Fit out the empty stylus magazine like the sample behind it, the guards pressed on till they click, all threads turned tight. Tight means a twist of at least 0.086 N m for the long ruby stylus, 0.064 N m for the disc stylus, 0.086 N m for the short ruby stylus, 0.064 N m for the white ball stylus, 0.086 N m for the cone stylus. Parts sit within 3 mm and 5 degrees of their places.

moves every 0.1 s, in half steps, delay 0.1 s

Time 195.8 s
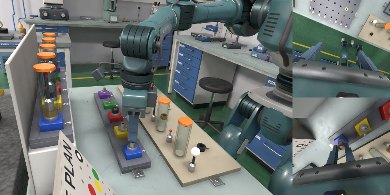C525 R498573351500600501502499600022e527507419 L585518314500600500449500586110e657453298

R501510501
R501512501
R499512501
R500512500
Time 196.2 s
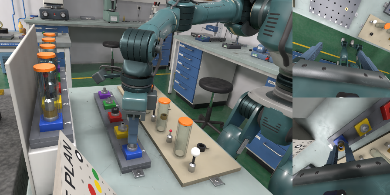C525 R498576352500600501502499600022e527508419 L585518314500600500449500586110e657454298

R501510499
R500506500
hold
hold
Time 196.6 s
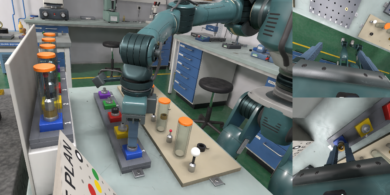C525 R498577352500600501502499600022e527509418 L585518314500600500449500586110e657454298

hold
R500508500
R500514500
R501512499
R500504500500500500515
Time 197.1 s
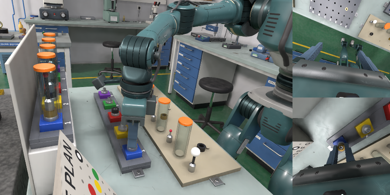C525 R498579352500600501502499600022e528510418 L585518314500600500449500586110e657454298

R500502500
hold
hold
hold
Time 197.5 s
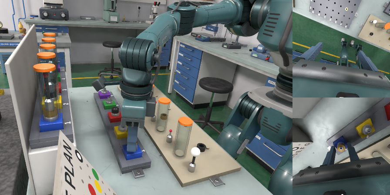C525 R498579352500600501502499600037e528510418 L585518314500600500449500586110e657454298

hold
R503478500
R507454502500498500508
R527436507500494500500
R551434512500488500500
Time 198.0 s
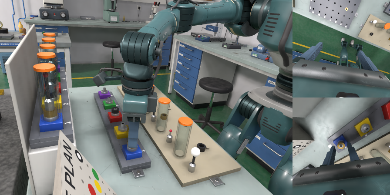C525 R499573352500600501501499600043e525505421 L585518314500600500449500586110e657454298

R572440517500482500500
R585450521501480499500
R592460522501478499500
R593468521500478500500
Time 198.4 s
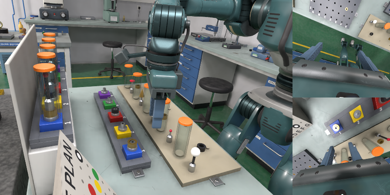C525 R515561356500600501488499599045e521498430 L585518314500600500449500586110e657454298

R593478521500478500500
R590496521501478499500e497488511
R573528518500482497500
R555560513500486497500
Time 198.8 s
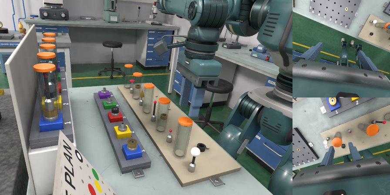C525 R534558360499600501472499596045e520497432 L585518314500600500449500586110e657454298

R542584509501490499500
R535590508500492500500
R527578505500494500500
R518556504500496500500
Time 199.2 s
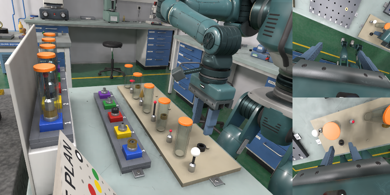C525 R542575362500600501465499594045e521506431 L585518314500600500449500586110e657454298

R511530503
R504510501500498500500
hold
hold
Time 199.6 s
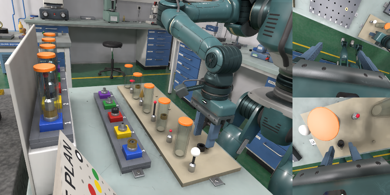C525 R544581362499600501464498593045e521508430 L585518314500600500449500586110e657454298

R500512500
R500522500
R500526500
R499524499500500500475
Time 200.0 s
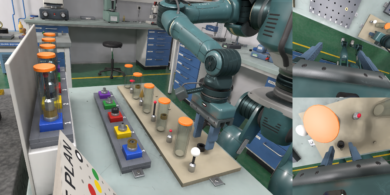C525 R544584363500600502464498593045e522510430 L585518314500600500449500586110e657454298

R500518500
R500510500
R500504500
hold
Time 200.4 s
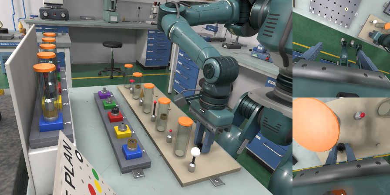C525 R544587362500600502464498593023e522511429 L585518314500600500449500586110e657454298

hold
R499476501500500500496
R494450500
R483422503
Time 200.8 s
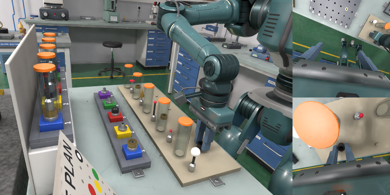C525 R544582363500600501463498593023e521508430 L585518314500600500449500586110e657454298

R472408505
R462402507
R453406506
R439434509
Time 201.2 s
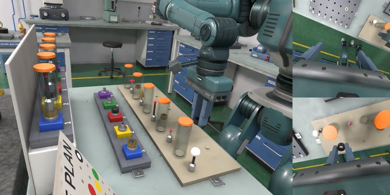C525 R536562364500600501464499593023e519498435 L585518314500600500449500586110e657454298

R426466513
R414504514
R405530514
R402544517
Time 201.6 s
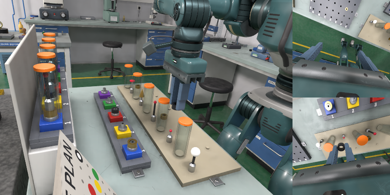C525 R519561367500600502464499593023e518498440 L585518314500600500449500586110e657454298

R402544517
R402542517
R406540516
R421534513
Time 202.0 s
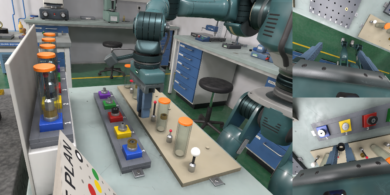C525 R498570370501600502464499593023e518504441 L585518314500600500449500586110e657454298

R440528508
R467514504
R490504501
hold
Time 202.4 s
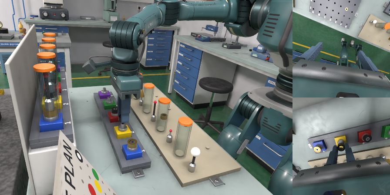C525 R490573372500600501463499593023e518506439 L585518314500600500449500586110e657454298

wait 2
R500504500
R500510500
R500512500
R500512500
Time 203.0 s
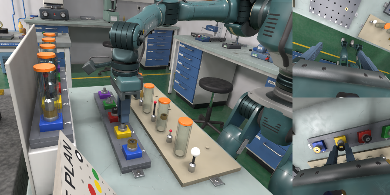C525 R490575372500600502463499593023e518507439 L585518314500600500449500586110e657454298

R500510500
R500510500
hold
R500508500
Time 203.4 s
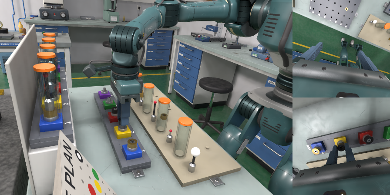C525 R490576372500600501463499593023e518507438 L585517314500600500449500586110e657454298

hold
hold
R501496499
R501488499
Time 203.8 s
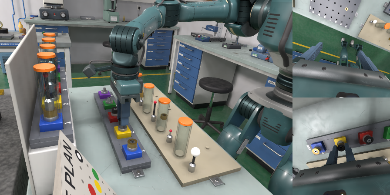C525 R490576372500600501463499593023e518507438 L585518314500600500449500586110e657454298

R500488500
hold
R500498500
hold
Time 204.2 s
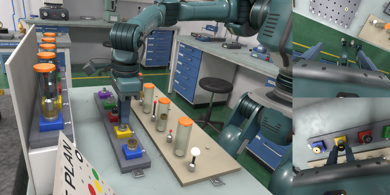C525 R490575371500600501463499593023e518506439 L585518314500600500449500586110e657454298

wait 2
R499502499
R499506499
R500510500
R500510500
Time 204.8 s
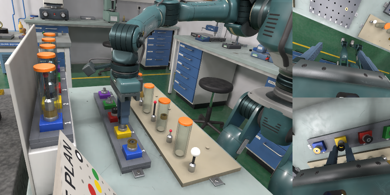C525 R490576371500600502464499593023e518507438 L585518314500600500449500586110e657454298

R500508500
R500508500
hold
hold
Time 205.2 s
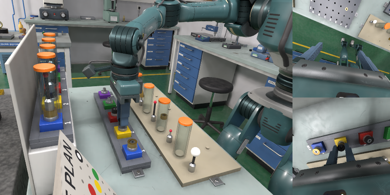C525 R490577371500600501464499593023e519508438 L585517314500600500449500586110e657454298

hold
hold
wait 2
R500508500
R500516500
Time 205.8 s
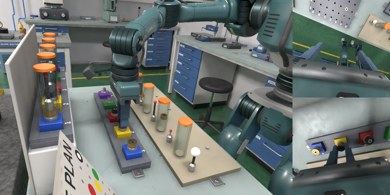C525 R490577371500600501463499593022e519508438 L585518314500600500449500586110e657454298

hold
R499504501500500500514
hold
R499502499
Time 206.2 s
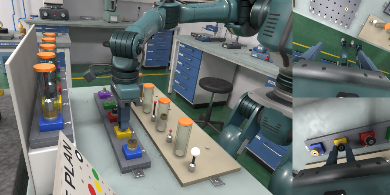C525 R490579372500600502463499593032e519509438 L585518314500600500449500586110e657454298

hold
hold
hold
R501476501
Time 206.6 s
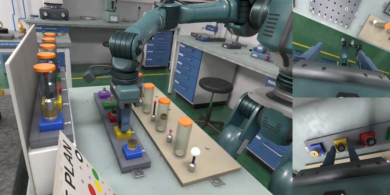C525 R490579371500600502463499593036e519509438 L585518314500600500449500586110e657454298

R506452506500500500508e494466517
R521436521499500504500
R539436537498500507500
R554444550497500508500
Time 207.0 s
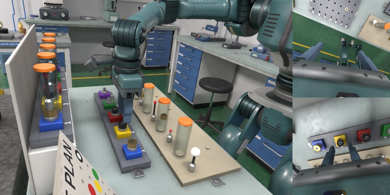C525 R493569374498600501463499593044e517501446 L585518314500600500449500586110e657454298

R564452560497500508500
R570460566497500508500
R571466565497500508500
R568478562496500507500
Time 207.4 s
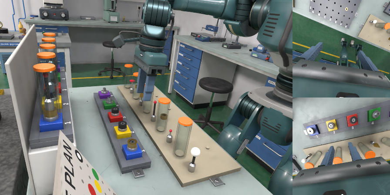C525 R507559387491600498463498593044e516495464 L585518314500600500449500586110e657454298

R563496559496500507500
R550532546497500506500
R536564532499500504500
R524588522
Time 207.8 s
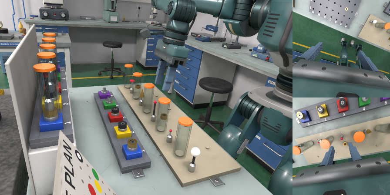C525 R519562397485599495463499593044e517497474 L585517314500600500449500586110e657454298

R517594514e500538500
R511582511500500503500e500532494
R507560507
R506534503
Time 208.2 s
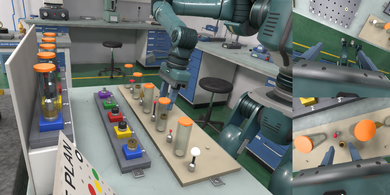C525 R522580401484599495464498593044e517504473 L585517314500600500449500586110e657453298

hold
hold
hold
hold
R500508500
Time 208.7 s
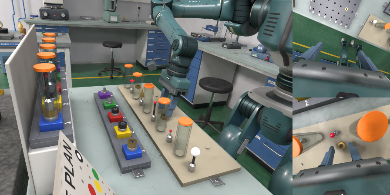C525 R522582401484599495463498593044e517505473 L585518314500600500449500586110e657453298

R499516501
R500522500
R500520500500500500475
R501514501
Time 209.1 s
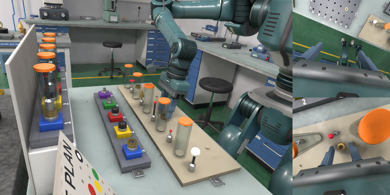C525 R522586401484599495463499593042e517507472 L585518314500600500449500586110e657453298

R500508500
hold
hold
hold
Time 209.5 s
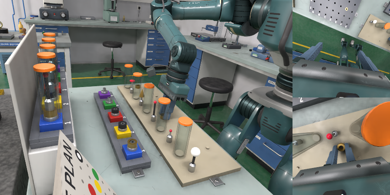C525 R522587401484599495464498593023e517508472 L585518314500600500449500586110e657453298

R497478500
R494450503
R489422503
R486406503
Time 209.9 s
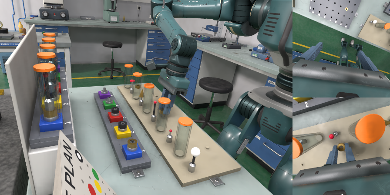C525 R521578401484599495463499593023e517503475 L585518314500600500449500586110e657453298

R482398504
R474404505
R456428509
R433458515e507478516
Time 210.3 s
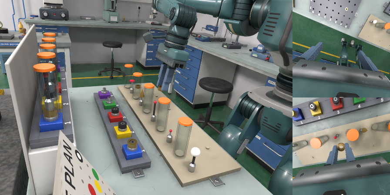C525 R515558402484599495463499593023e518495479 L585518314500600500449500586110e657453298

R412490519
R401512521
R405536520
R408548520
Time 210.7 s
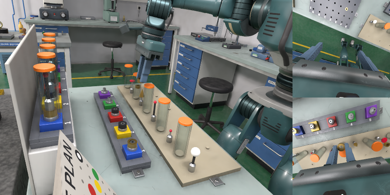C525 R496560407485599495464499593023e519496482 L585518314500600500449500586110e657453298

R412554519
R415556519
R431548515
R449536511
